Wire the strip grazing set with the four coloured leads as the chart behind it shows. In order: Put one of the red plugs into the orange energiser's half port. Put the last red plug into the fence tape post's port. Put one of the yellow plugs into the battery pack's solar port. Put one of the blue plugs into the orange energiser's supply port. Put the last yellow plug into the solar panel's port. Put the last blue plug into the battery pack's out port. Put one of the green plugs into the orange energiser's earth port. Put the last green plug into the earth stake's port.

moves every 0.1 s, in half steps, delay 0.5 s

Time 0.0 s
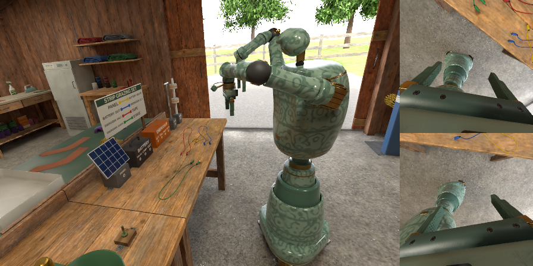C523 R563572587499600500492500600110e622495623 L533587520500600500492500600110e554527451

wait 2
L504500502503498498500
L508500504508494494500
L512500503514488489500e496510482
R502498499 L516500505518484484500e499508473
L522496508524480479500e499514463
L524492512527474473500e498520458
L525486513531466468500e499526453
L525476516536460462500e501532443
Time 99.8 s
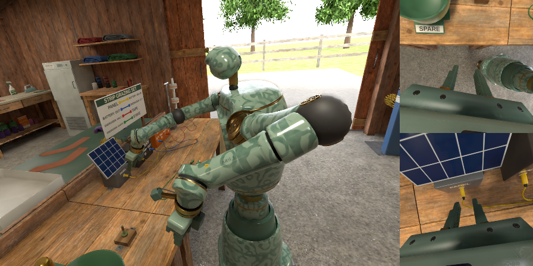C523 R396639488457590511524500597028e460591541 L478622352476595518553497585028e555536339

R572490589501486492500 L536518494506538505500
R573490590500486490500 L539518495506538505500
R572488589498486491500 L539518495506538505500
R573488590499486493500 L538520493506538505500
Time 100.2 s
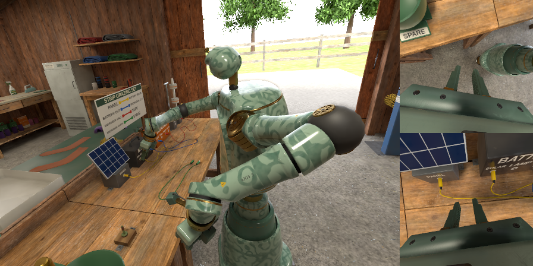C523 R411635506459591507514499599028e468590565 L486627351479593530575495566028e561542339

R575490589501486492500 L538520493506538505500
R573488587501486492500 L538518493505536503500
R573488590499486493500 L538518493505536503500
R573488590499486493500 L535518493506534505500
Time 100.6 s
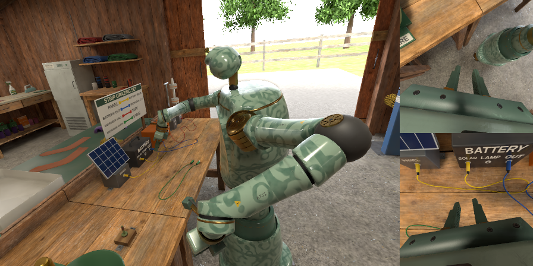C523 R426632525463593502503499600028e483586585 L494631350485591540591496542028e564546339

R574488592499486493500 L528514493505526503500
R575488589499486493500 L519510495504518502500
R573488587499486493500 L512504499501510502500
R573488587501486492500
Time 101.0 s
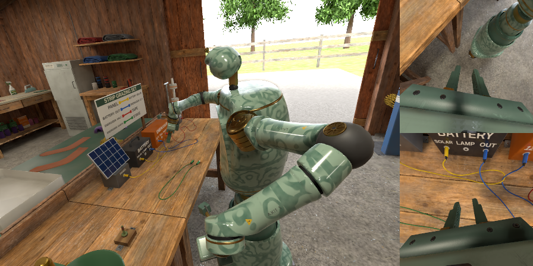C523 R441630543467594499493499600028e505580600 L502635349494588547599498515028e565549338

R569488585499486493500e604452490
R563488578501486494500e592464484
R551490562501490494500
R536494543499494496500
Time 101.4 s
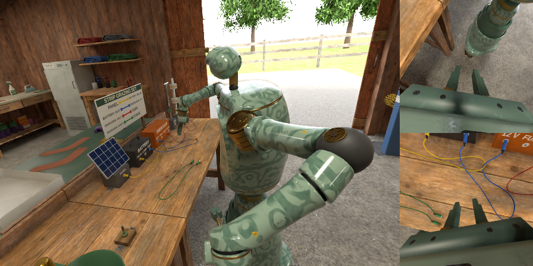C523 R457627563471596495482499598028e532567606 L507637348499586550600500500028e565551337

R517498522500496497500
hold
R501500502
hold
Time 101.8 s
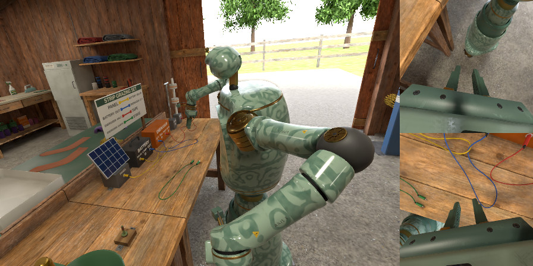C523 R470625579475597493473500596028e551558603 L507637348499587550600501500028e565551338

L500500500
B499495498
B498487493
B496478489
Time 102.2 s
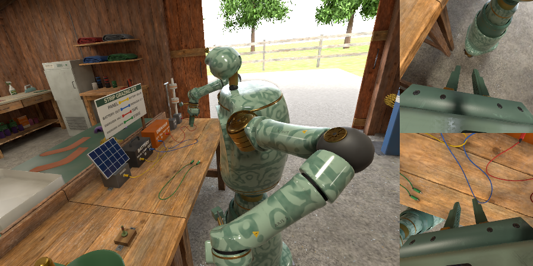C523 R473625582477597493471500596028e554557602 L507637348499587550600500500028e566551338

B494469485
B492462481
B492458479
B491455477
B491454477
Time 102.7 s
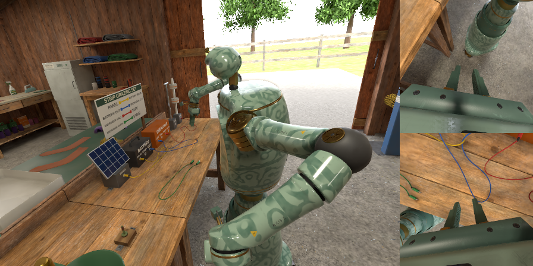C523 R475624586477597494472500596028e557557607 L506638352500586550600500499028e564551342

B491454477
B491457479
B492462481
B494468484
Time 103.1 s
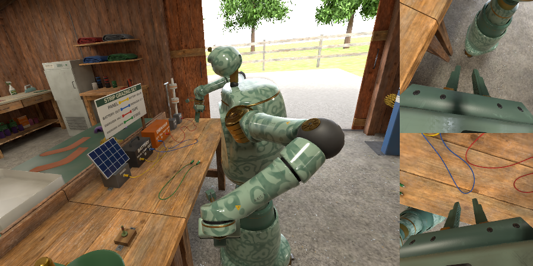C523 R485625607476597495478500598028e569557624 L503637371503587550600500493028e560551359

B496476487
B497484492
hold
B500494497
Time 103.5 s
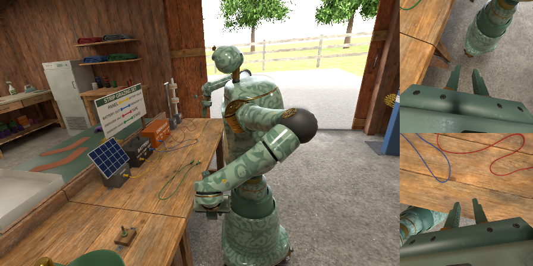C523 R499625630476597496484500599028e584557641 L501637394506587549599500487028e557551377

B500486493
B499475488
B499466483
B499459479
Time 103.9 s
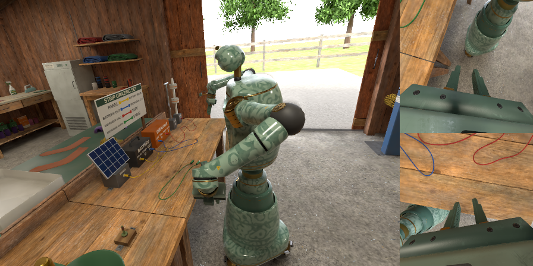C523 R506625641476597497488500599028e590557648 L500637405508587549599500483028e556551385

B499454477
B499451476
B499450476
B499452476
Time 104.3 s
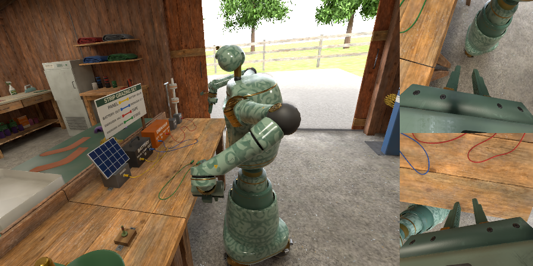C523 R511625649476597498490500600028e596557656 L499638414509586549598500481028e554551394

B499455478
B499462481
B499469485
B499478489
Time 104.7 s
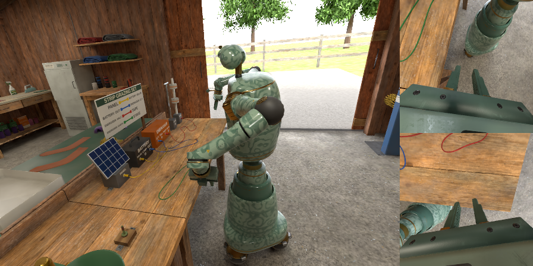C523 R525625673476597499497500600028e610557674 L496637438513587548597500474028e550551416

B500489495
B501494497
B502489494
B504477488
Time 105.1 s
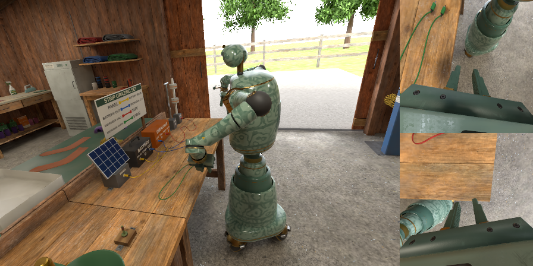C523 R538625693476597501504500600028e623557687 L495637461516587547595500468028e547551433

B505465483
B506455478
B507449475
B508447474
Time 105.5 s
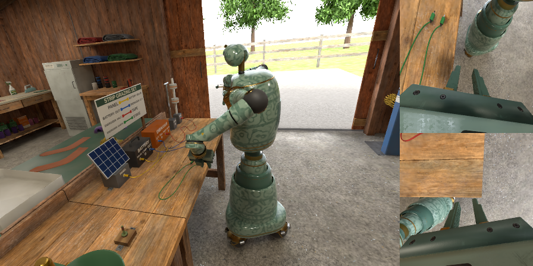C523 R542624698476597501505500600028e626557691 L495638467516587547594500466028e547551438

B508446474
B507449475
B507455477
B506463481
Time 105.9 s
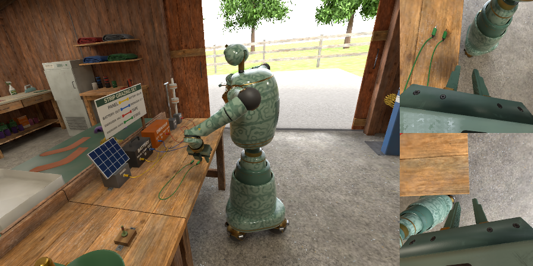C523 R554625716476597503511500599028e638557706 L493637488519587546592500461028e543551458

B504474487
B502486493
hold
hold
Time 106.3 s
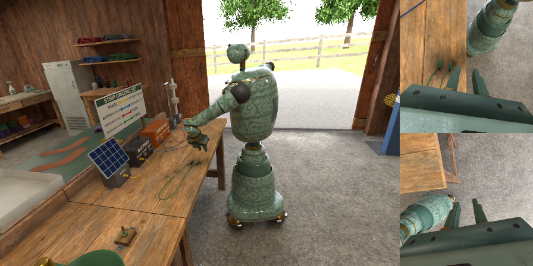C523 R570625740476597504518500598028e653557722 L493637517523587544589500454028e540551483

hold
hold
R501500502
hold
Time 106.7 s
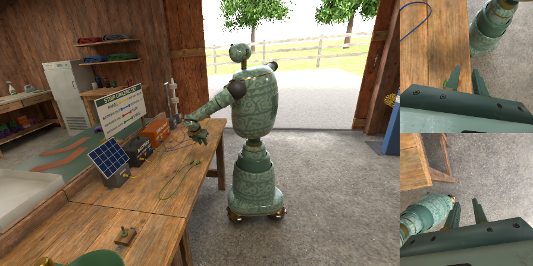C523 R578625750476597505522500598028e659557728 L493637530524587544587500451028e539551491

hold
hold
hold
L489512486
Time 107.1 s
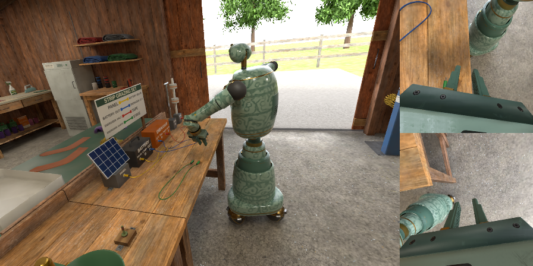C523 R578625749476597505522500598028e659557728 L493637529524587544587500451028e539551491

L475528468
L463542453
L458548446500498500500
L464540454
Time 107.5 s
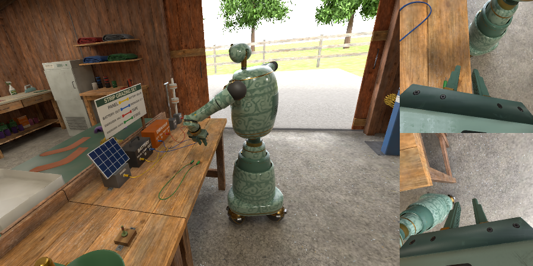C523 R578625749476597505522500598028e659557728 L493637529524587544587500451028e539551491

L477528467
L489514483497500500500
hold
hold
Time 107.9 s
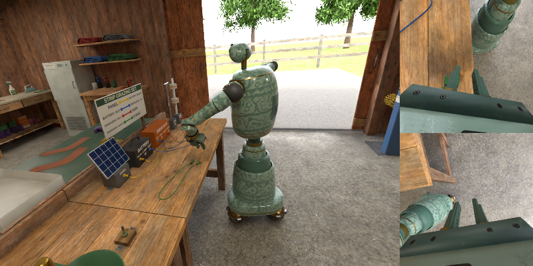C523 R578625749476597505522500598028e659557728 L487644521524586544587500451028e532556491

hold
hold
L497520502500496500500
L495540504500494500500
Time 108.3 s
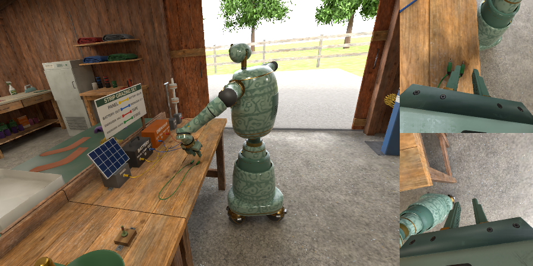C523 R578624749476597505522500598028e659557728 L483649515524586544588500452028e528559491

L494550502500494500500
L494550502498494501500
L498540501
L500528500
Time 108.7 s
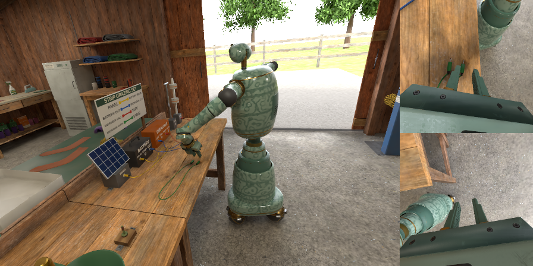C523 R578625749476597505522500598028e659557728 L483651516524587544588500453028e527560491

L500520500
L500516500
hold
L502508499500500500500
